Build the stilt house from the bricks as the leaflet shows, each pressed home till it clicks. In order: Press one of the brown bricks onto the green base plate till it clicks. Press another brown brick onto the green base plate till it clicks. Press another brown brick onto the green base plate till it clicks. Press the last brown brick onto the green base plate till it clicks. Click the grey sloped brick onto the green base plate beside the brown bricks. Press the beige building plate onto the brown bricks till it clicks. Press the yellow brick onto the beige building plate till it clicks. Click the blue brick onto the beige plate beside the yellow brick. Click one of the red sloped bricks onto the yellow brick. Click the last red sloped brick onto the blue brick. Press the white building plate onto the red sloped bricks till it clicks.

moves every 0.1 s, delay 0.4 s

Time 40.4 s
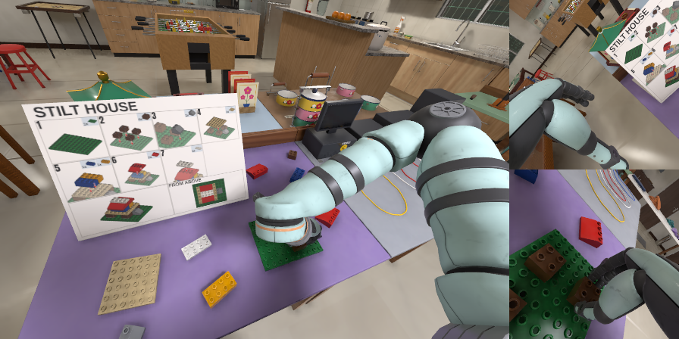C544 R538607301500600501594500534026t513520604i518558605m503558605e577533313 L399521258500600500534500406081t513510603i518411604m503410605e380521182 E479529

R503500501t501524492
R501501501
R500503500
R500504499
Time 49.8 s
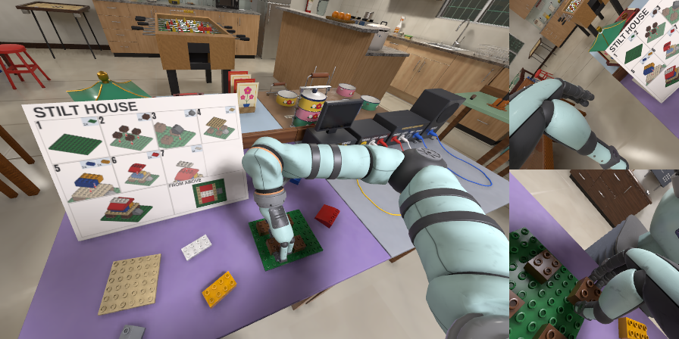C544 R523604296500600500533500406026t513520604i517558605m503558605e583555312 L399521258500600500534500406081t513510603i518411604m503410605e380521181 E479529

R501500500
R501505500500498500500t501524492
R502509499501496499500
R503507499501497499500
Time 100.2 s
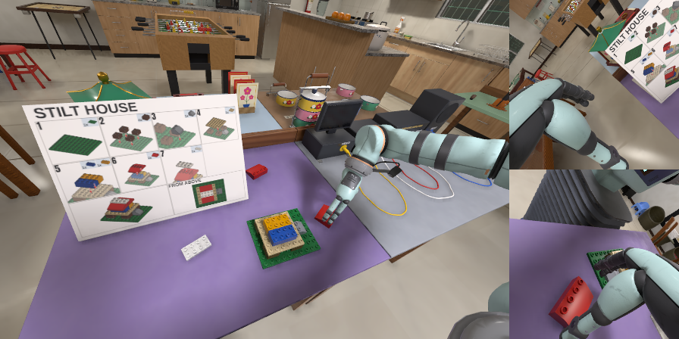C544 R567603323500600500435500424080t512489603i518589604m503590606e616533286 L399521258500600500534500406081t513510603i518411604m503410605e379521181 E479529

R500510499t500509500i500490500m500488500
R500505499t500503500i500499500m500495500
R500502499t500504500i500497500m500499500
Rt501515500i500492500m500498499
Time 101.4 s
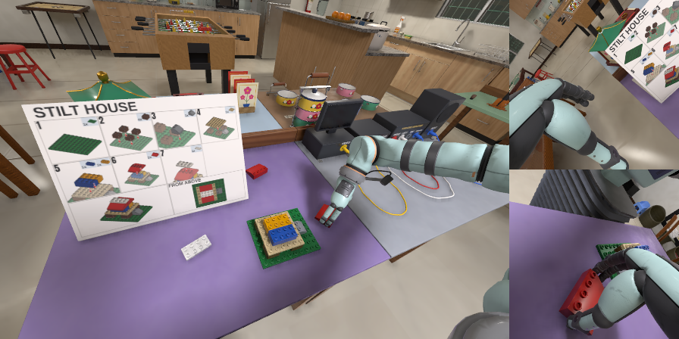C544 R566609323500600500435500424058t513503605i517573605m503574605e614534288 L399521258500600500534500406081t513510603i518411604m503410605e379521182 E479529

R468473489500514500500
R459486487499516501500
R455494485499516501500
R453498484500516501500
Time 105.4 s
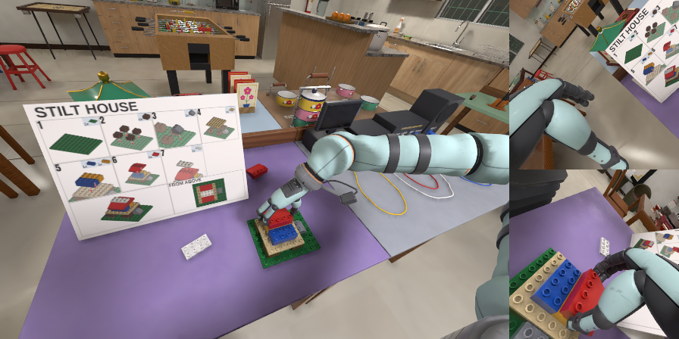C544 R524598311501600500405501468057t512503604i518572605m504573605e609532294 L399521258500600500534500406081t513510603i518411604m503410605e379521182 E479529

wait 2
R501503500t501520499i500488500m500494500
R501498500t500499500i500499500m500499500
R501498500i500501500m500501500
R501499499t500499500i500501500m500501500
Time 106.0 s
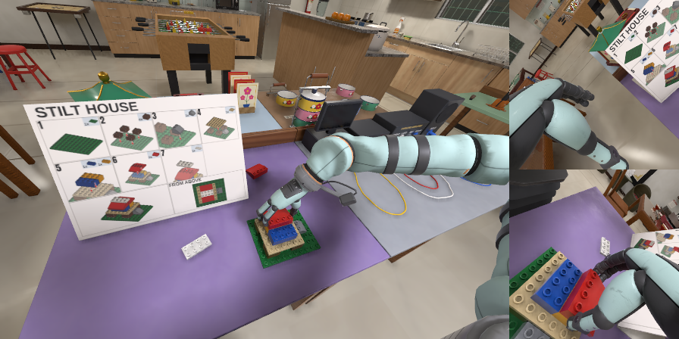C544 R524598311501600500405501468057t512502604i518572605m503573605e609533294 L399521258500600500534500406081t513510603i518411604m503410605e379521183 E479529

Rt500499500i500502500m500502500
Rt500498500i500502500m500503500
Rt500493500i500510500m500508500
Rt501494500m500509500
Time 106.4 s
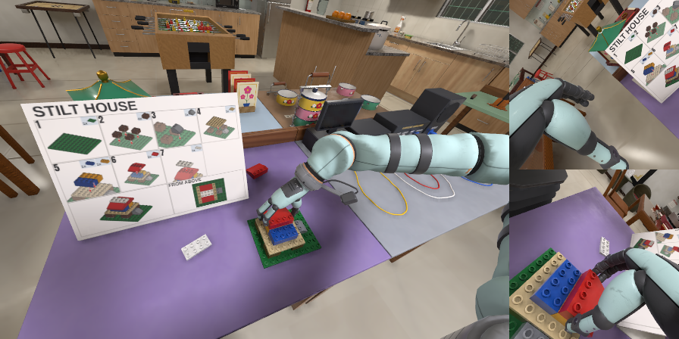C544 R525597310501600499405501468062t512499604i518574605m503574605e610532293 L399521258500600500534500406081t513510603i518411604m503410605e380521181 E479529

Rt501497500
R500499499
hold
hold
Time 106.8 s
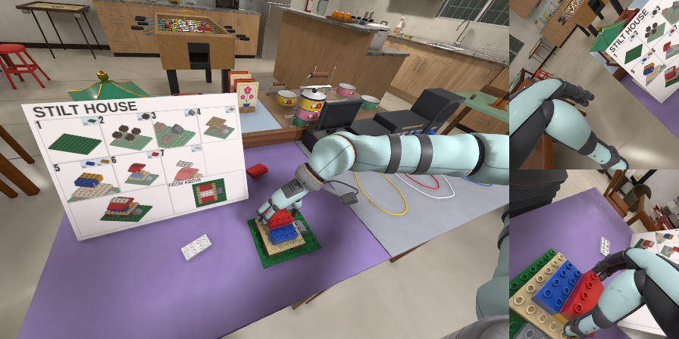C544 R525597310501600499405501468076t512493604i518582605m503581605e609532293 L399521258500600500534500406081t513510603i518411604m503410605e379521182 E479529

R500487499t500498500i500502500m500502500
R501476502t500496499i500505499m500505500
R504471515500498500500
R508472529500495500500
R510481538500494500500
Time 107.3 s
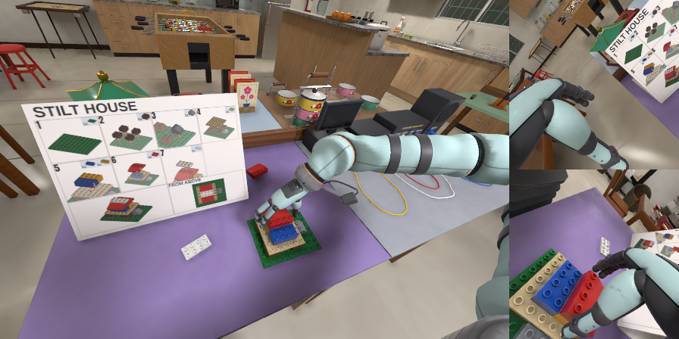C544 R525597310501600499405501468078t513494604i518584605m503584605e610531293 L399521258500600500534500406081t513510603i518411604m503410605e380521182 E479529

R510492544500494500500
R506497547500493500500
R501499547501492500500
R493499545501492500500e464506527
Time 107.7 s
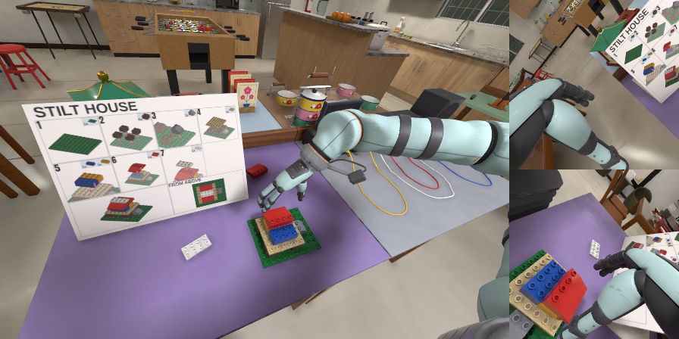C544 R527585319501600499407501464080t513490603i518589604m503589605e608530294 L399521258500600500534500406081t513510603i518411604m503410605e380521182 E479529

R486500543501492500500e457504527
R479502541502492500500e450508527
R475506539502492500500
R477516533501493500500
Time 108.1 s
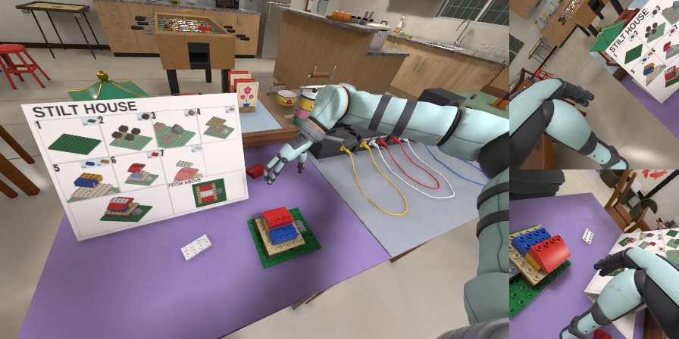C544 R528584339501600499411500454080t513490603i518589604m503589605e596533304 L399521258500600500534500406081t513510603i518411604m503410605e379521181 E479529

R481527526501494500500
R487531517502495500500
R494529508502497499500
R499522502501498499500
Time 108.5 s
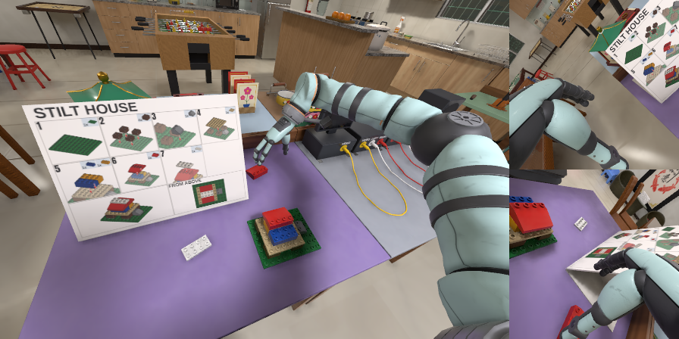C544 R519587358500600499418499443080t513490603i518589604m503589605e574538314 L399522258500600500534500406081t513510603i518411604m503410605e380521181 E479529

R500514499
hold
hold
R501499498
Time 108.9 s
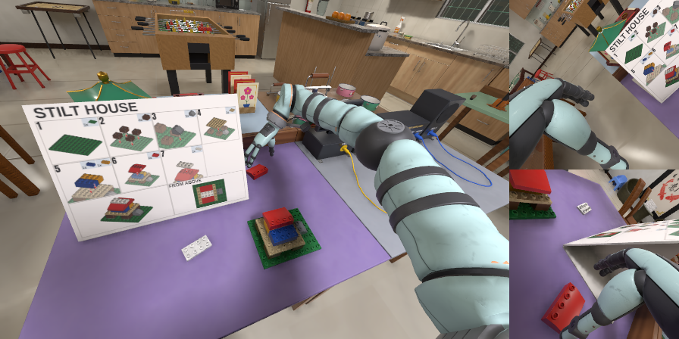C544 R514599364500600499422500438080t513490603i518589604m503589605e562546317 L399522257500600500534500406081t513510603i518411604m503410605e380521181 E479529

hold
hold
hold
hold
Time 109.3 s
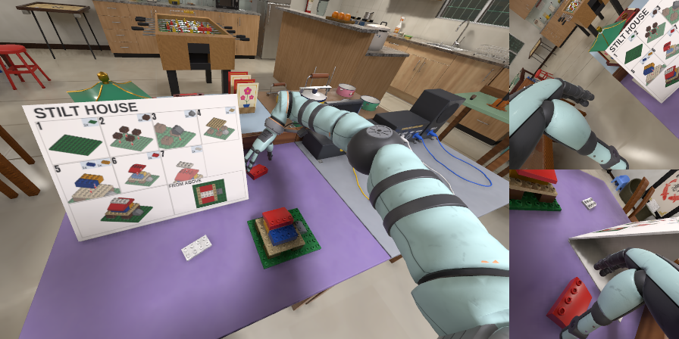C544 R514602364500600500422500437080t513490603i518589604m503589605e561547317 L399522258500600500534500406081t513510603i518411604m503410605e380521181 E479529

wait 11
R501507499t500507501i500493501m500496500
R502516499501500501500t500513501i500488501m500490500
R502517499t500515501i500486501m500487501
R502513498t500512500i500488500m500487500
R501508498t500504500i500495500m500488500
R501504498t500504500i500498500m500501500
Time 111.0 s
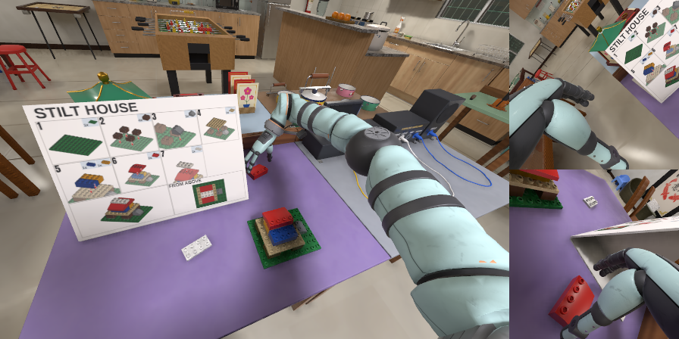C544 R514606365500600500422500437075t513496604i518582605m503585605e561549317 L399522258500600500534500406081t513510603i518411604m503410605e380521181 E479529

Rt501515500i500492500m500499500
Rt502526498i499486500m500497500
Rt502527497i499484499m500493499
Rt502527496i499482499m500491499
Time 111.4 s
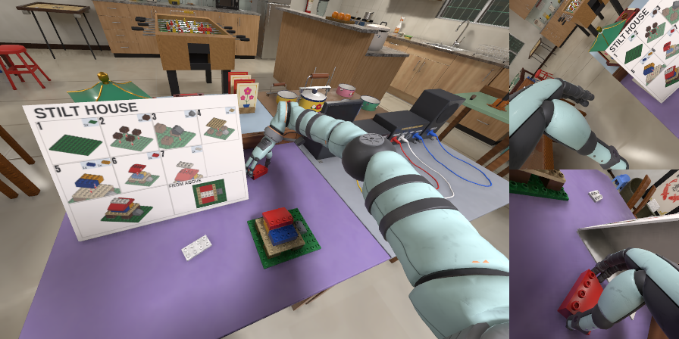C544 R514610365499600500422500437060t512502604i518575605m503575605e560552317 L399522258500600500534500406081t513510603i518411604m503410605e380521181 E479529

R500498498
R500487498
R501474497500499500500
R502461493500497500500
R504452487500494500500
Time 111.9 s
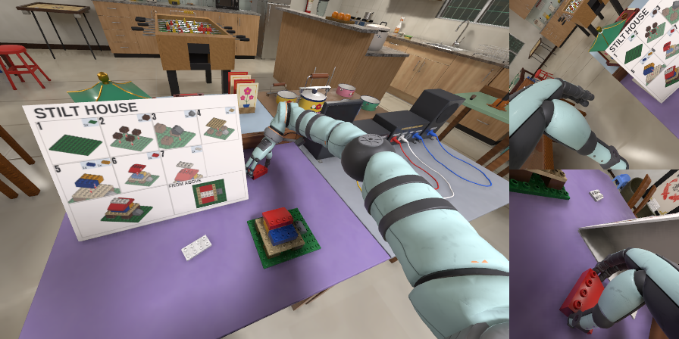C544 R515610365499600501422500437058t513505604i518575605m503576605e560552317 L399522258500600500534500406081t513510603i518411604m503410605e380521181 E479529

R505456479500490500500
R507465471499485500500
R508478466499479500500
R508489464499475500500
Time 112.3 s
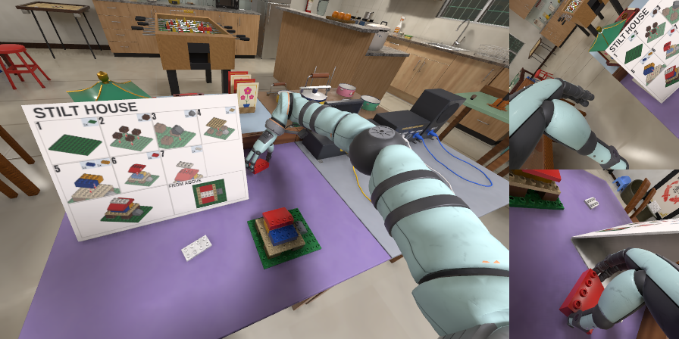C544 R515598363500600501424500435058t513505604i517575605m503576605e565542316 L399522257500600500534500406081t513510603i518411604m503410605e380521181 E479529

R508496466499472500500
R507498468499470500500
R506499471499470500500
R506499473499469500500
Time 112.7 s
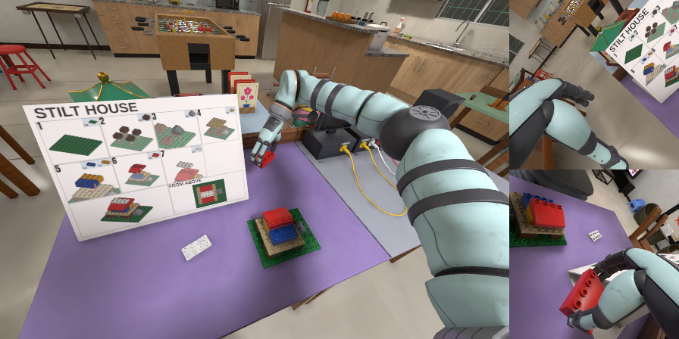C544 R517585351500600501443501418058t513505604i517575605m503576605e573534314 L399522258500600500534500406081t513510603i518411604m503410605e380521181 E479529

R506499474499467500500
R505499475499467499500
R505499477500467499500
R505499478500467500500
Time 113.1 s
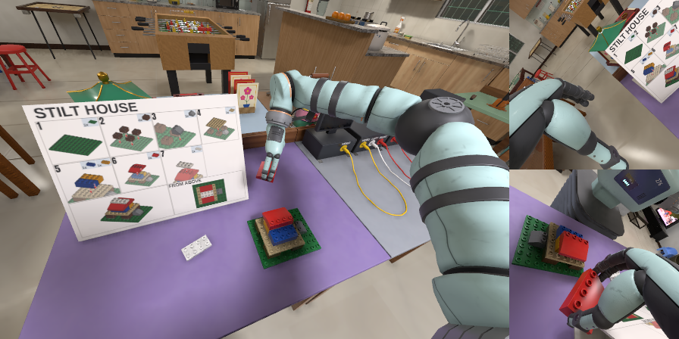C544 R521585337499600500490500400058t513505604i517575605m503576605e574530313 L399522258500600500534500406081t513510603i518411604m503410605e380521181 E479529

R505499478499467500500
R505499478500467500500
R505499479500467500500
R505498480500467499500
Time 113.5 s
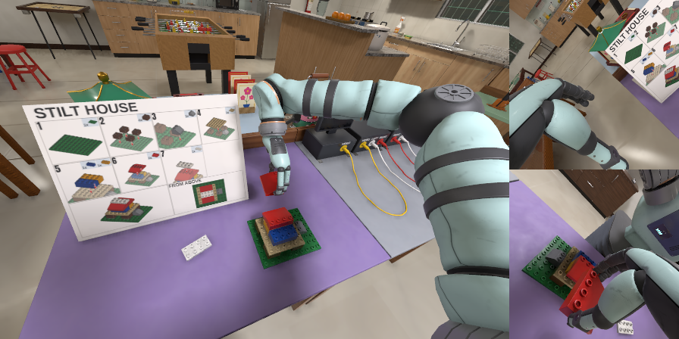C544 R522585328500600500534500406058t513505604i517575605m503576605e572524312 L399522258500600500534500406081t513510603i518411604m503410605e380521181 E479529

R505499479500468499500
R505500479499468500500
R505501479499467500500e494487495
R505503479500467500500e495487495
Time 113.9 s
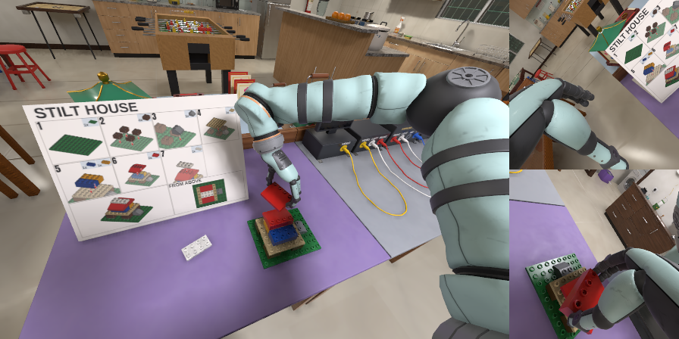C544 R525585318500600500580500440058t513505604i517575605m503576605e570518310 L399522258500600500534500406081t513510603i518411604m503410605e380521181 E479529

R505507480500468500500t501526497
R505510481500470500500
R504512485499474500500
R503512491499480500500
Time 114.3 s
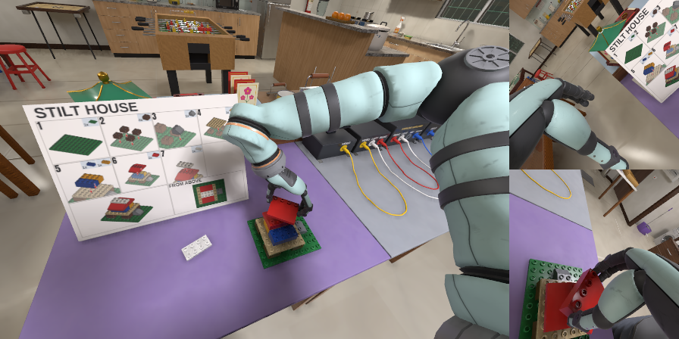C544 R526586310500600500598500480058t513505604i517575605m503576605e568512308 L399521257500600500534500406081t513510603i518411604m503410605e380521182 E479529

R502510496500487500500
R502507498500491500500
hold
R501500499
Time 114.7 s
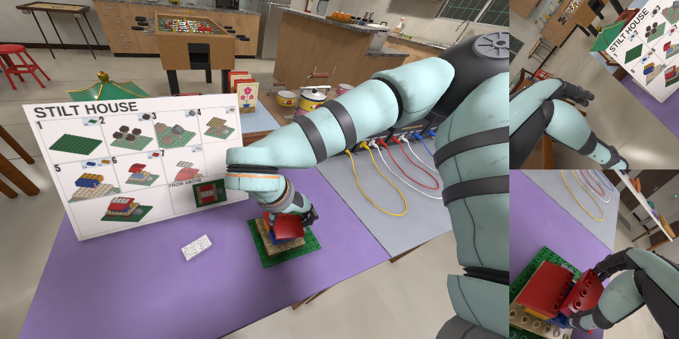C544 R528591303500600500597500523058t512505604i517575605m503576605e566512308 L399521258500600500534500406081t513510603i518411604m503410605e380521182 E479529

hold
hold
R501503503500499501500
R501507505
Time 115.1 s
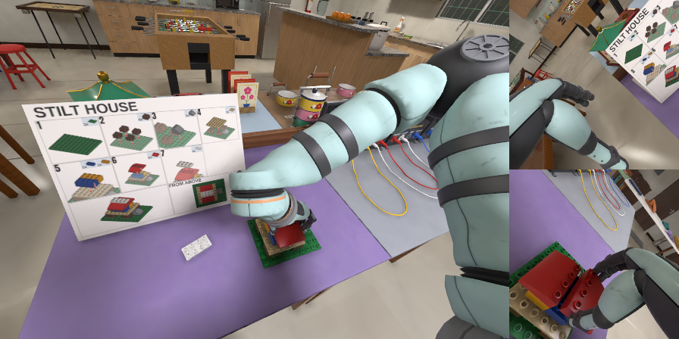C544 R528594302501600500594499533058t512505604i517575605m503576605e565513308 L399521258500600500534500406081t513510603i518411604m503410605e380521182 E479529

R502505503
R502502501
R501500501
R499500501
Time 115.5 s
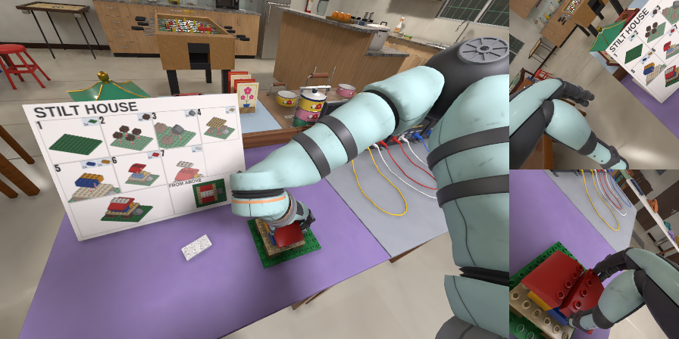C544 R528596303500600500594500534058t512505604i517575605m503576605e566514309 L399521258500600500534500406081t513510603i518411604m503410605e380521182 E479529

R499500499
R500500497
R501500497
R503500498
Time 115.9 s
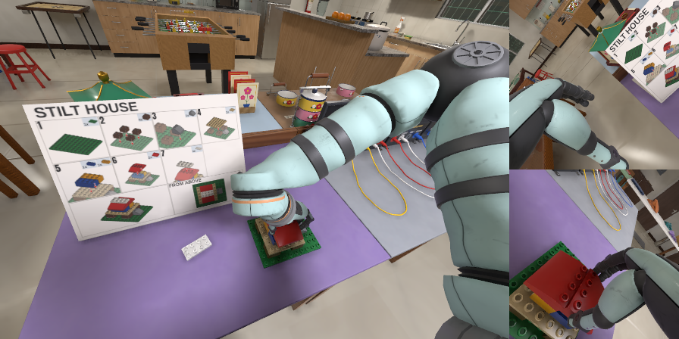C544 R528596304500600500594500534058t512505604i517575605m503576605e565514309 L399521258500600500534500406081t513510603i518411604m503410605e380521182 E479529

hold
R503501501
R502503501
R500504500
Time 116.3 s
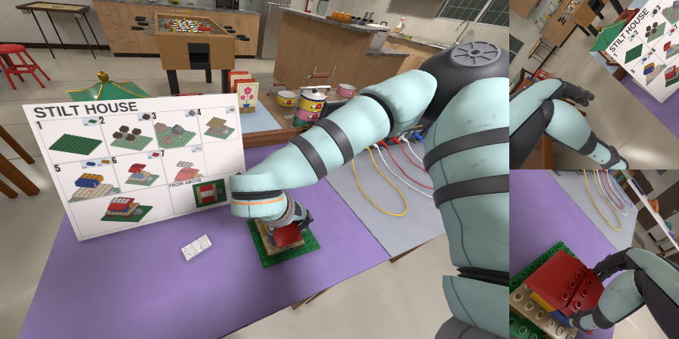C544 R528596303500600500594500534058t512505604i518575605m503576605e566514309 L399521258500600500534500406081t513510603i518411604m503410605e380521182 E479529

R500505499
R501506499
hold
hold
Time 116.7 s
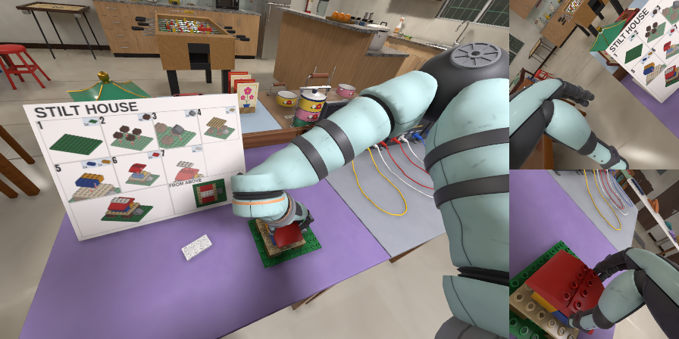C544 R528597304500600500594500534058t512505604i517575605m503576605e565515310 L399521258500600500534500406081t513510603i518411604m503410605e380521182 E479529

hold
R501506500t502531495i500479498m501490499
R501507500t503536493i500475498m501488499
R501508499t503537492i500475497
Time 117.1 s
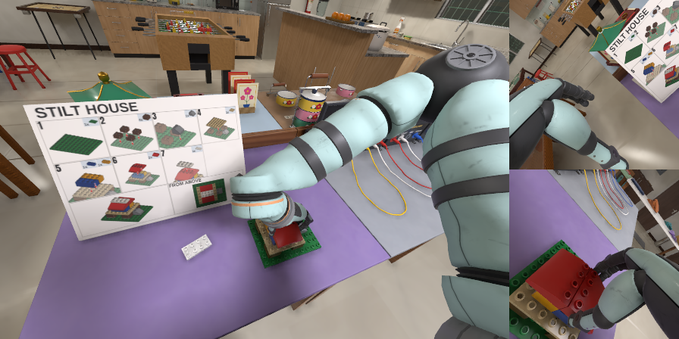C544 R528597304500600500594500534058t512505604i517575605m503576605e565515310 L399522258500600500534500406081t513510603i518411604m503410605e380521182 E479529

R501509500
hold
R501508500
hold
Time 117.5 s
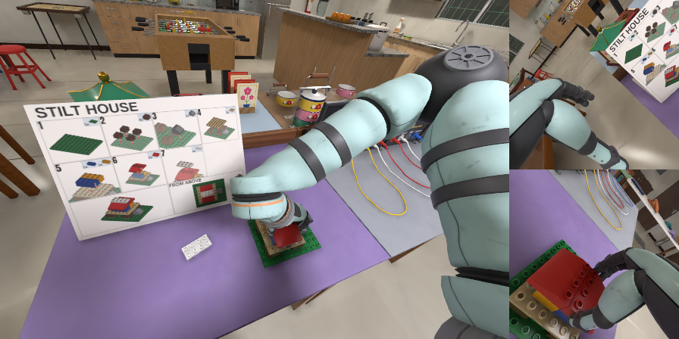C544 R528598304500600500594500534057t512506604i518575605m503576605e565516311 L399522258500600500534500406081t513510603i518411604m503410605e380521182 E479529

hold
R501503500t502527496i499481499m500491500
R501498500t501509500i500494500m500497500
R501498500t500499500i500501500m500501500
R501497499t500499500i500501500m500501500
R501489499t500499500i500502500m500502500
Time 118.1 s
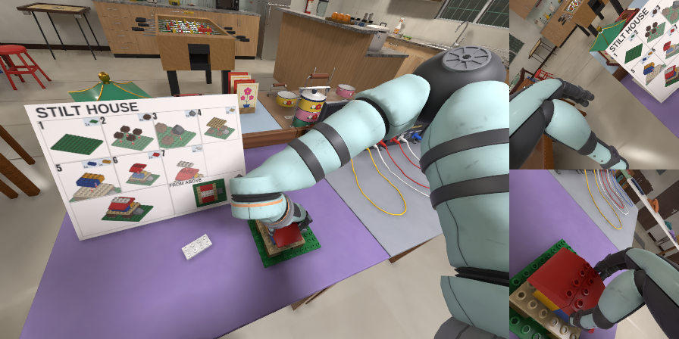C544 R528598304500600500594500534057t512506604i518576605m504576605e565515311 L399522258500600500534500406081t513510603i518411604m503410605e380521183 E479529

R501480499t500499500i500502500m500502500
R501476498t500495500i500505500m500505500
R501478499t500489499i500507500m500510500
R501486500t501491500m500507500
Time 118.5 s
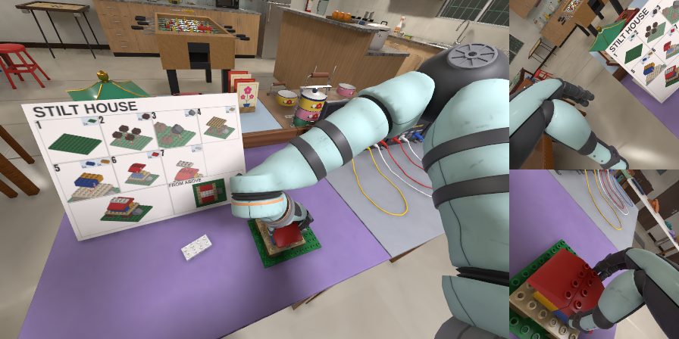C544 R528596303500600500594500534062t512503604i518578605m503578605e566513309 L399521258500600500534500406081t513510603i518411604m503410605e380521181 E479529

Rm500503500
Rt500499500m500498500
Rt500501500i500499500
hold
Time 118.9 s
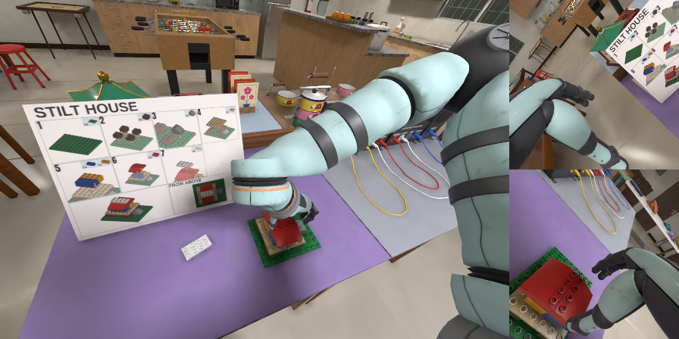C544 R528588304500600500594500534075t512496604i518584605m503585605e568508306 L399521258500600500534500406081t513510603i518411604m503410605e380521182 E479529

hold
hold
hold
R502499499
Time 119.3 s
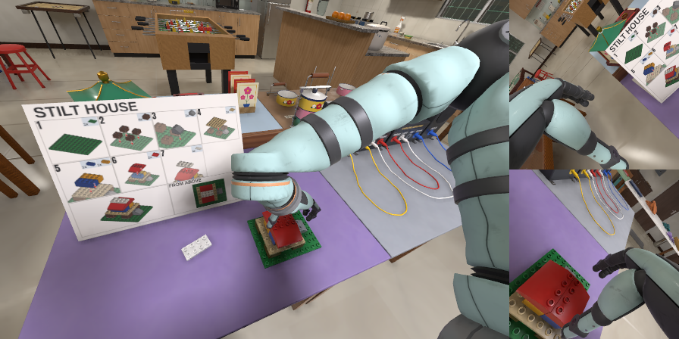C544 R528587304500600500594500534078t513494604i518584605m503585605e568508306 L399521258500600500534500406081t513510603i518411604m503410605e380521182 E479529

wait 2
R501499500
Rm500499500
Rt500499500i499502500m500488499
Rt500497500i497503500m500468488
Rt500496499i495504499m501457469
Rm502466460
hold
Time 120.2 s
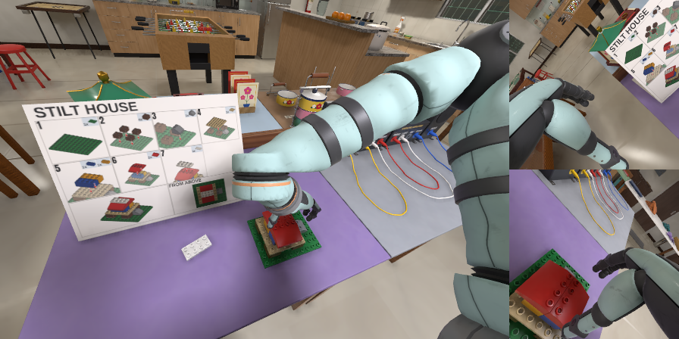C544 R528587304500600500594500534077t513494604i518585605m503582605e568508306 L399521258500600500534500406081t513510603i518411604m503410605e380521182 E479529

hold
Rm500499495
hold
R497494499500502500500t500508500i500495501
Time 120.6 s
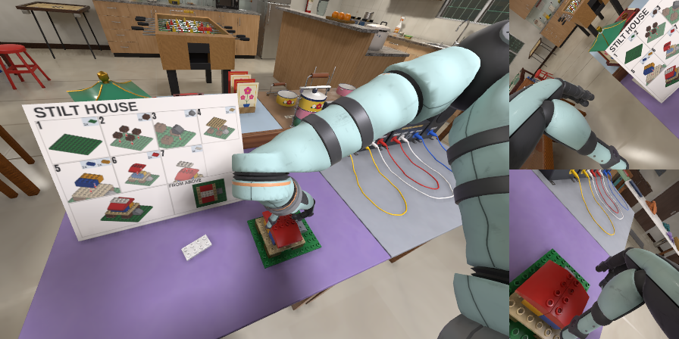C544 R528587304500600500594500534060t513490603i513589604m505538567e568508306 L399521258500600500534500406081t513510603i518411604m503410605e380521182 E479529

R491486498500505500500t500512496i500490498
R480484496500510500500t500515490i500489495
R466487495500516500500t500513487i500488488
R458493494500520500500t500511490i500489488
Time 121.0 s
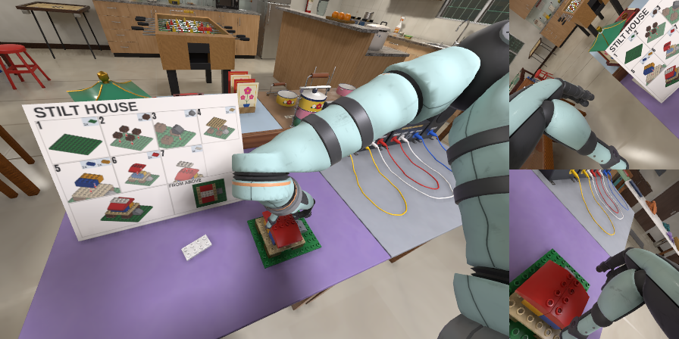C544 R527586304500600500594500533058t513491604i513588604m505537562e568508305 L399521258500600500534500406081t513510603i518411604m503410605e380521181 E479529

R456497494500523500500t501511495i501489492
R458499494500524500500t501510498i501490497
R460499493500525501500t501505499i501495499
R461499494501525501500i500495500
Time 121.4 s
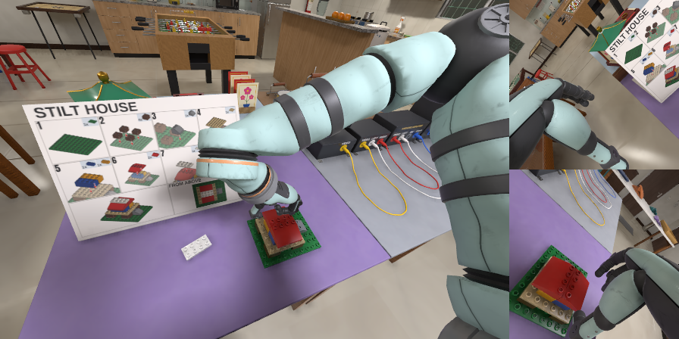C544 R514581302500600500599500511032t513509592i513571594m505537562e555508307 L399521258500600500534500406081t513510603i518411604m503410605e380521182 E479529

R461500494501525501500i500495500
R462505494500525501500
R465515495500525501500t500502500
R472526497500524501500t499500500
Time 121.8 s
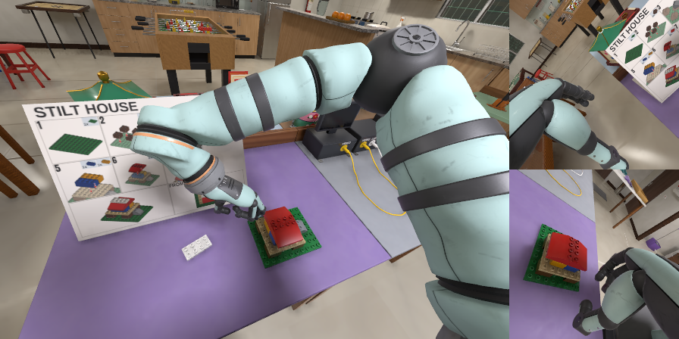C544 R495581299501600500597499474019t514518590i514562591m505537562e539514308 L399521258500600500534500406081t513510603i518411604m503410605e380521182 E479529

R481536498500523501500t500503500i501497499m500500499
R490538498501520501500t500502500i500499500m501500500
R496534499501515501500i500498500
R499524499500510501500t500501500i499501500m500500501
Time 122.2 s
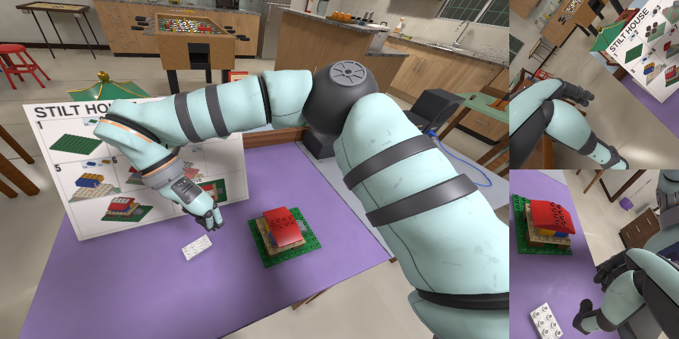C544 R480588297501600499581499441016t514518590i514558591m505537562e529526309 L399521258500600500534500406081t513510603i518411604m503410605e380521182 E479529

R500513499500505501500
R501507499i500502500
R501505499500502500500
R502504499
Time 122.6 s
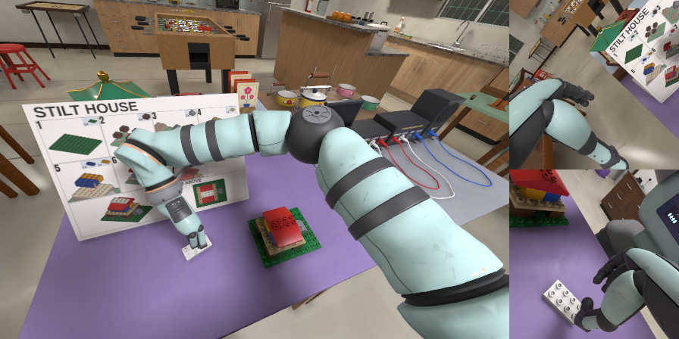C544 R476602297500600499564499424013t514520590i514556591m506537562e528540311 L399521257500600500534500406081t513510603i518411604m503410605e380521181 E479529

R502501500
hold
hold
hold
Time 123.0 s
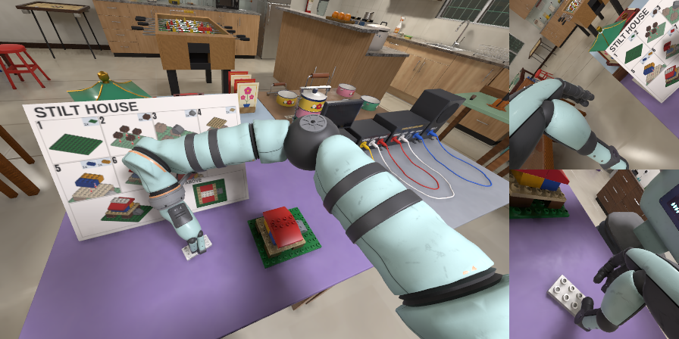C544 R476606297500600499562499422014t514521590i514558591m505537562e528542311 L399521258500600500534500406081t513510603i518411604m503410605e380521182 E479529

hold
R501508500501500501500
R502516500
R502517500
R502514500500501500500
R501509499
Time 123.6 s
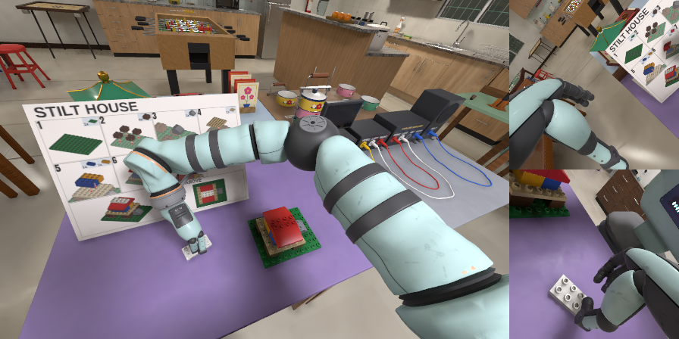C544 R476607297500600500562500422014t514521590i514558591m505537562e529543312 L399521258500600500534500406081t513510603i518411604m503410605e380521182 E479529

R501504499
hold
hold
hold
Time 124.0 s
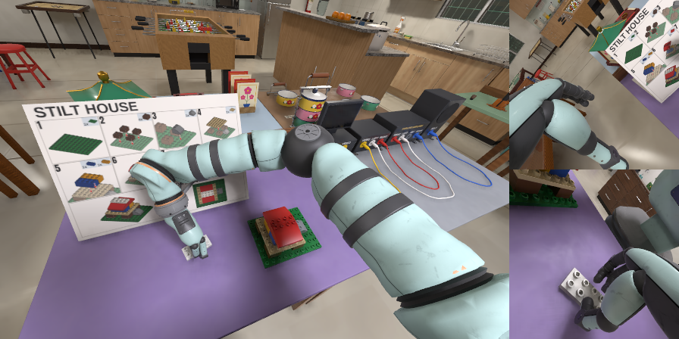C544 R476613297500600500562500421014t514521590i514558591m505537562e528547311 L399521258500600500534500406081t513510603i518411604m503410605e380521181 E479529

Rt501505500
hold
hold
hold
Rt500499500i500498500
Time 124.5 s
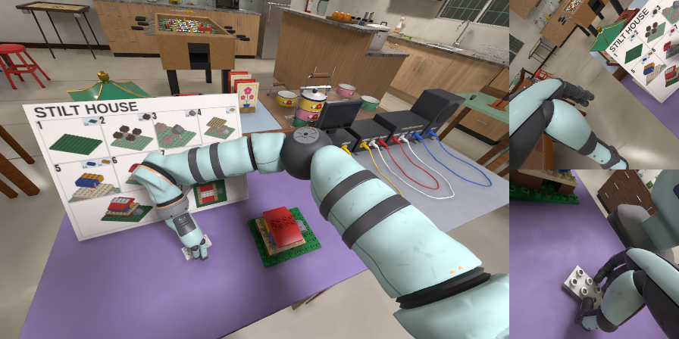C544 R476614297500600500561500421013t514521590i514558591m505537562e528547311 L399521258500600500534500406081t513510603i518411604m503410605e380521182 E479529

Rt500501499i500496499m500500498
Rm500500497
hold
Rt500503499i500496499m500500497
Rt500502500i500497500
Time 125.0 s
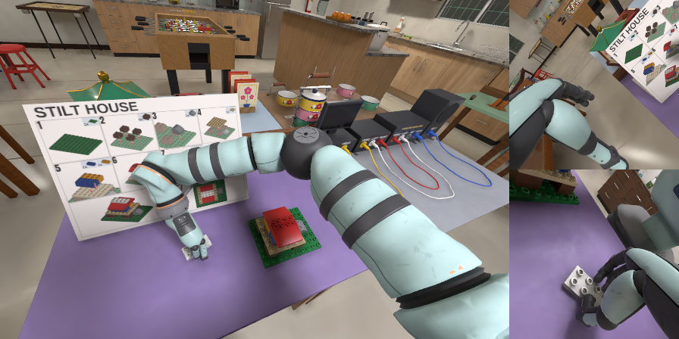C544 R476614297500600500562500421011t514524590i514558591m505537562e528547311 L399521258500600500534500406081t513510603i518411604m503410605e380521182 E479529

Rt500501500i500498500m500500497
Rt500502499
Rt500503499i500497499m500500498
Rm500500498
hold
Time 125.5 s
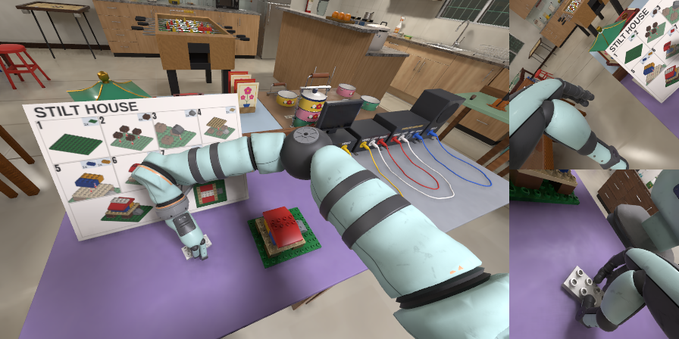C544 R476614297500600500561500421011t514524590i514557591m505537558e528547311 L399521258500600500534500406081t513510603i518411604m503410605e380521182 E479529

hold
R501499499
R501498499
Ri501496499m500500501
hold
Rm500501500
hold
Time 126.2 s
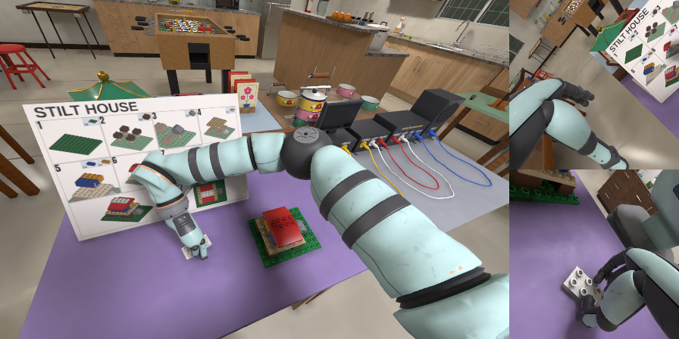C544 R476614297500600500561500421011t514524590i514557591m505537555e528547311 L399521258500600500534500406081t513510603i518411604m503410605e380521182 E479529

Rm500500501
hold
Ri500499500
Rt501501500
